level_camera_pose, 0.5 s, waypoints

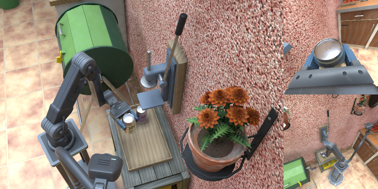R -88 1285 750, 63 18 -76, -77 0 -64, 65. Camera 1593, -2 81 58, 100 2 0
R478821438563518424423500436065

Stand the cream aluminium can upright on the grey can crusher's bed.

R481788448569517429428499430065
